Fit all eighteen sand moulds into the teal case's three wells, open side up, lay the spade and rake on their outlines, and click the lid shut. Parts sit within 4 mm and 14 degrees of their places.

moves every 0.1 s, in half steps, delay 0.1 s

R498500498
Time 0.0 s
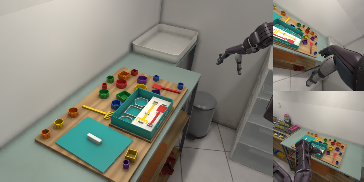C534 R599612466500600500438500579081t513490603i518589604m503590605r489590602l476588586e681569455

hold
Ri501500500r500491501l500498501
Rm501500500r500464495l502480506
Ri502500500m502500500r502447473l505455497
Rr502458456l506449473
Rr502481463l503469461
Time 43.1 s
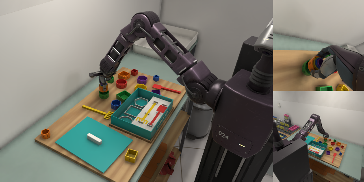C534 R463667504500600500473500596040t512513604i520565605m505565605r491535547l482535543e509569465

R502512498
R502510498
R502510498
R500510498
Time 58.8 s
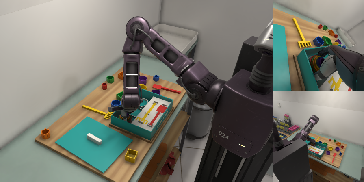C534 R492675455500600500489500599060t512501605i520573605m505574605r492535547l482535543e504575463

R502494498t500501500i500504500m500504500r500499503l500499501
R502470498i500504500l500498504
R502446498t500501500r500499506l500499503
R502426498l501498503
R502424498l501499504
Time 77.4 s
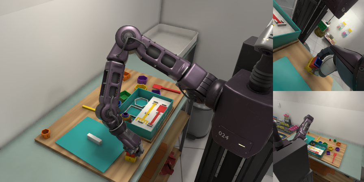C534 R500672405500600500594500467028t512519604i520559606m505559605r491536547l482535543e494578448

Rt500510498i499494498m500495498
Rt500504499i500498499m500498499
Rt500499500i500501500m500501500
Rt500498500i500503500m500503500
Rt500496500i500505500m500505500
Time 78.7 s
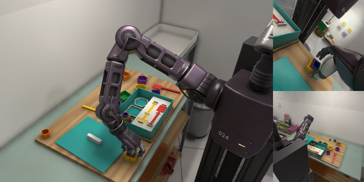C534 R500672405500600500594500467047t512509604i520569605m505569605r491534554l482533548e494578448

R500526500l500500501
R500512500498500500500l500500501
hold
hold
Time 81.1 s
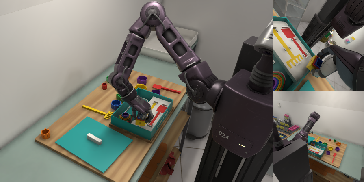C534 R510657437500600499597500477034t513515604i520562605m506562606r492534549l482534544e517561466

R535500608502490500500
R535498610504490500500
R533498609504488500500
R533498611502488498500
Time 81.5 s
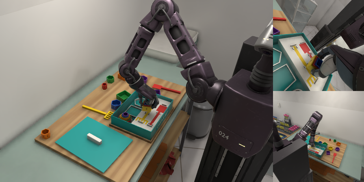C534 R517657460499600499599500483034t513515604i520562605m506562606r492535547l482535543e528558471

R533500609502490498500
R533498609504490500500
R535498610504488500500
R533500605502488500500
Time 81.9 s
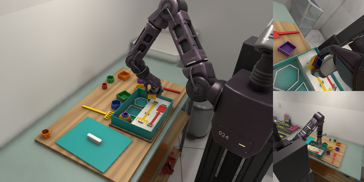C534 R525657483500600499600500490034t513515604i520562605m506562606r492535547l482535543e535557475

R531502597502490500500
R524518577
R515536553504494500500
R507540530
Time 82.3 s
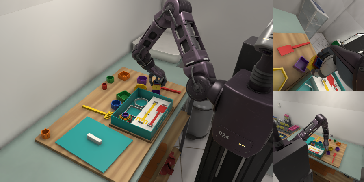C534 R531659502500600499600500496034t513515604i520562605m506562606r492535547l482535543e539560480

R503528514
R502514504
hold
hold
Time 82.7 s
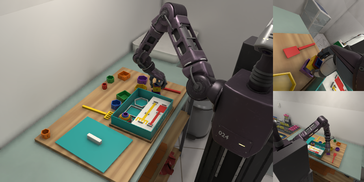C534 R532665507500600500600500498034t513515604i520562605m506562606r492535547l482535543e536565483

hold
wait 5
R498498496
hold
hold
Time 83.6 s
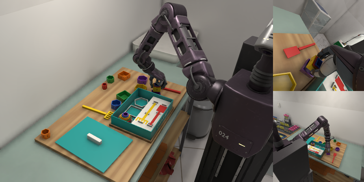C534 R532665507500600500600500498034t513515604i520562605m506562606r492535547l482535543e536565483

Rt500512498i500494499m499494498r500501500
hold
hold
R502500496
R500506496
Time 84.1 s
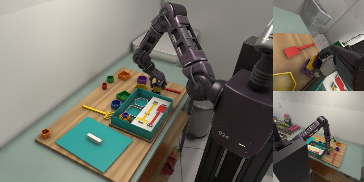C534 R532665507500600500600500498034t512515604i520562605m505562605r492536547l482535543e536565483

R500510496
R500510496
R500510496
R500510496
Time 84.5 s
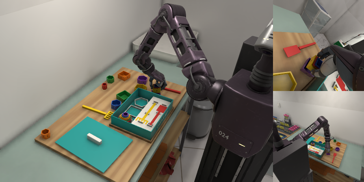C534 R532667506500600500600500498034t512515604i520562605m505562605r492536547l482535543e535566483

R500510496500502500500
R500510498
R502512498
R502512498
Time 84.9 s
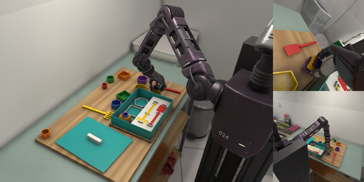C534 R532670506500600500600500498034t512515604i520562605m505562605r492536547l482535543e534568484

R502510498
R500508498
hold
hold
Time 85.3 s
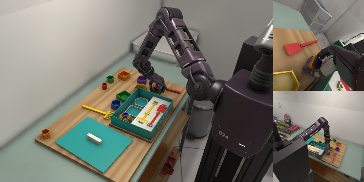C534 R532672506500600500600500498034t512515604i520562605m505562605r492536547l482535543e533570484

Rt501510499i500495500m500495499
Rt500504500i500498500m500498500
Rt500499500i500501500m500501500
Rt500497500i500503500m500503500
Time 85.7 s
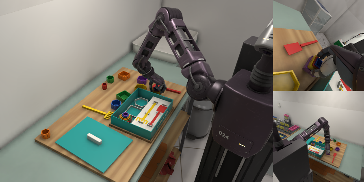C534 R532672506500600500600500498035t512514605i520562606m505562605r492536547l482535543e533570484

Rt500496500i500505500m500505500
Rt500492500i500509500m500510500r500499503l500499502
Rt500494500l500498504
Rm500505500r500497504l501498504
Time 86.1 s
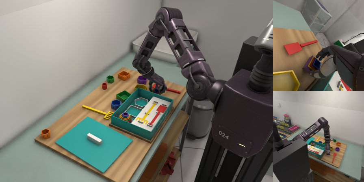C534 R532672506500600500600500498046t512510605i520568606m505568605r492535548l482534543e533570484

R500500498m500501500r500499505l500500502
R500514498l500500501
R500528500r500501503l500500501
R500524500l501499502e494524510
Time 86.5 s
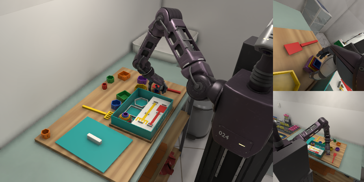C534 R532673506500600500600500498054t512506605i520572606m505573605r492533554l482533547e532571485

R498510498500498500500l501500501
Rl500500502
R500498496500500500500
R500498498
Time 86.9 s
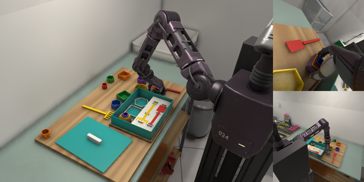C534 R532677507500600500600500498054t512506605i520573606m505573605r492534555l482533549e532574486

Rt500504500i499496500m500495500
hold
Rt500504500i500496500m500495500
Rt500504500i500496500m500495500
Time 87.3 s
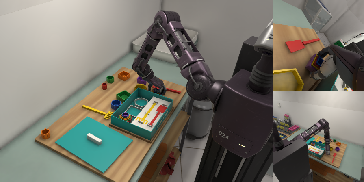C534 R532677507500600500600500498048t512508605i520570606m505569605r492534555l482533550e532574486

Rt500504500i500495500m500495500
Rt500499500i500495500m501500500
Rt500502500i500499500m500499500
Rt501508499i500498499m500497499r500500499l501500499
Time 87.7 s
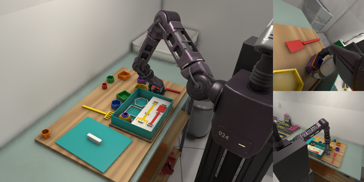C534 R532676507500600500600500498044t512510605i520566606m505566605r492534555l482533550e532574486

Rt501513498i499496499m500494498r500500497l501500498
Rt501513498i499495499
R502488498t501513499i499493500m500493499l501500498
R500466498i500493499r500500498l501500498
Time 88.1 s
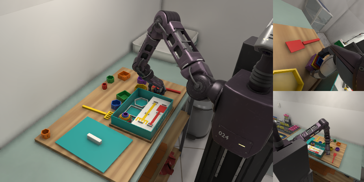C534 R532677507500600500600500498042t513512604i520566605m505566605r492534553l483533548e532574486

R492448504500496500500r500500498
R479442519500488500500t500513498r500500498l500500498
R464452536500478500500
R448472548500468500500r500500498l500500498
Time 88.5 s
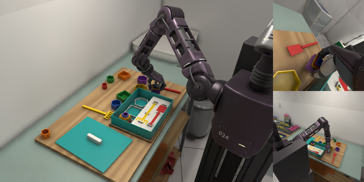C534 R530668509500600500600500502041t513511605i520565605m505565605r492534551l483533546e535568484

R439490557500464500500
R435498561502462500500
R435500563502460500500r499501498l500501499
R435500563502460500500
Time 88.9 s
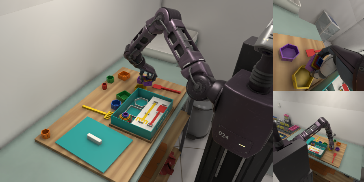C534 R518664521501600499597500526041t512511605i520565605m505565605r492534549l483533544e531571484

R433500563500460502500
R433500563500460502500
R435498563502460502500
R435498563502460502500
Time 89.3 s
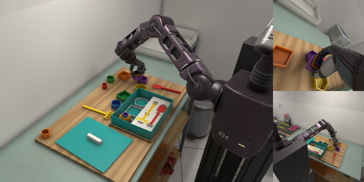C534 R505664535501600499585500552041t512511605i520565605m506565605r491535548l482534543e525580486

R439500559502462502500
R446502549502468500500
R460502536502476500500
R475504521502484502500
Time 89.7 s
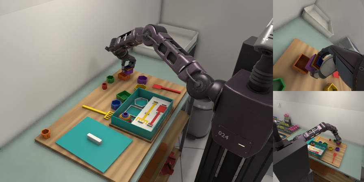C534 R492664547501600499569500573041t512511605i520565605m506565605r491535548l482534543e520590487

R488504511502492502500
R496502502
R498500498
R500500496
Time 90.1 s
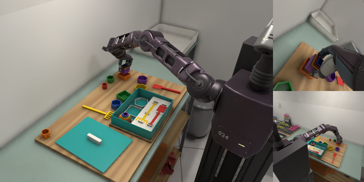C534 R489665551500600500563500577041t512511605i520565605m506565605r491535548l482534543e518595487

hold
hold
hold
Rt502513498r500501499l500501500
hold
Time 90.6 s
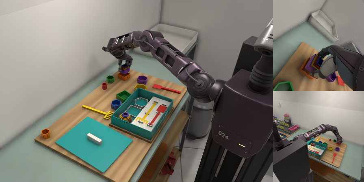C534 R488666551500600500563500577041t512511605i520565605m506565605r491535548l482534543e518595487

hold
hold
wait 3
R502500494500498500500
R504504494
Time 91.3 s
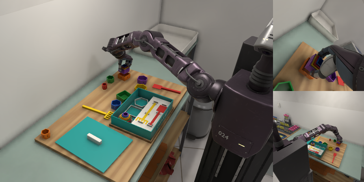C534 R488666551500600500563500577041t513511604i520565605m505565605r491536547l482535543e518595487

R504508494500498500500
R504508496500496500500
R502510496
R502510496
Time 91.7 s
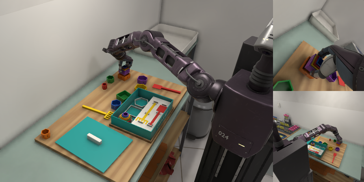C534 R489667551500600500562500579041t513511604i520565605m505565605r491536547l482535543e518595487

R502510496t500513498r500501500l500501499
R500508496
R500508496
R500510496502498500500
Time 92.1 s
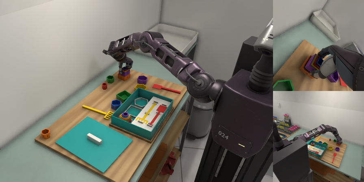C534 R489670551500600500561500579041t513511604i520565605m505565605r492536547l482535543e518596487

R500510498
hold
R502500496
hold
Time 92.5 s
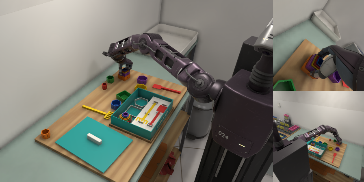C534 R489672551500600500561500580041t513511604i520565605m505565605r492536547l482535542e517598487

hold
hold
Rt500507499i499497500m500496499
Rt500501500i500499500m500499500
Rt500498500i500502500m500502500
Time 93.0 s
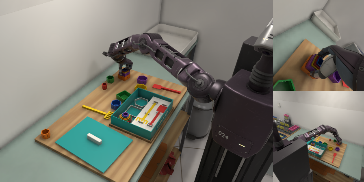C534 R489672551500600500561500580042t513511604i520566605m506565605r492536547l482535542e517598487

Rt500496500i500504500m500504500
Rt500492500i500510500m500510500r500500501l500500501
Rm500509500r500498503l500499503
Rt500496500r500498506l501498505
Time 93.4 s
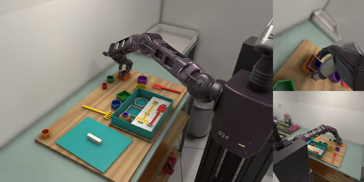C534 R489672551500600500561500580056t513505604i520573605m506573606r492536548l481535543e517598487

Rr500499503l500499503
R500506496r500500502l501498503
R500522496r500500502l501499503
R500528496498500500500
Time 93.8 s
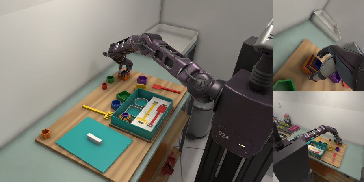C534 R489673551500600500561500580061t513502604i520576605m506576605r492535552l482533548e517598487

R500516496r500500502
Rl500500501
Rr500500501
hold
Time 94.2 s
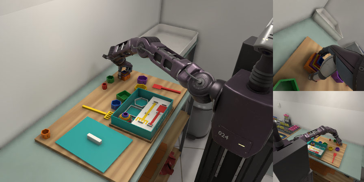C534 R488676551500600499561501580061t513502604i520576605m506576605r492534554l482533550e516601486

R502498496t500506500i500495500m500495500r500499501
hold
Rt500506500i500495500m500495500
Rt500505500i500495500m500495500
Rt500499500i500495500m500495500
